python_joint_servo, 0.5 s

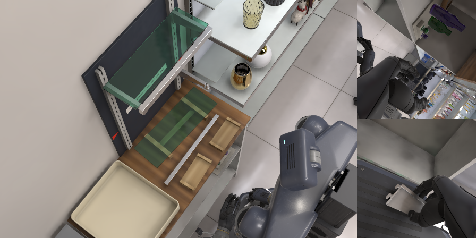R joints -11 -31 -26 59 79 29 -47, 149 -79 293, 2 15 -99, 99 -13 0, 37, tips 14 30 124, 23 84 128, 4 81 126, -17 77 123, -31 107 101. L joints -2 -28 16 83 99 -95 40, 228 62 624, 2 -79 61, -37 56 74, 48, tips 15 -15 124, 21 -79 125, 4 -78 125, -12 -79 122, -28 -81 109. Torso joints 364. Base. Camera 29 594 2528, 30 -34 -89, -81 -58 -5
right.servo_j([-0.188, -0.534, -0.454, 1.035, 1.382, 0.507, -0.827])
right.gripper.move(0.037)
right.move_thumb(0.014, 0.030, 0.124)
right.move_index(0.023, 0.084, 0.128)
right.move_middle(0.004, 0.081, 0.126)
right.move_ring(-0.017, 0.077, 0.123)
right.move_little(-0.031, 0.107, 0.101)
left.servo_j([-0.036, -0.497, 0.284, 1.450, 1.731, -1.650, 0.695])
left.gripper.move(0.048)
left.move_thumb(0.015, -0.015, 0.124)
left.move_index(0.021, -0.079, 0.125)
left.move_middle(0.004, -0.078, 0.125)
left.move_ring(-0.012, -0.079, 0.122)
left.move_little(-0.028, -0.081, 0.109)
torso.move(0.364)
base.move(0.000, 0.000, 0.000)

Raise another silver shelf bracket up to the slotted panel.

right.servo_j([-0.193, -0.522, -0.462, 1.013, 1.376, 0.516, -0.805])
right.gripper.move(0.022)
right.move_thumb(0.016, 0.042, 0.121)
right.move_index(0.023, 0.076, 0.128)
right.move_middle(0.004, 0.074, 0.125)
right.move_ring(-0.018, 0.071, 0.122)
right.move_little(-0.030, 0.107, 0.100)
left.servo_j([-0.037, -0.492, 0.282, 1.436, 1.730, -1.649, 0.686])
left.move_thumb(0.015, -0.015, 0.125)
left.move_index(0.022, -0.078, 0.125)
left.move_ring(-0.012, -0.078, 0.122)
torso.move(0.374)
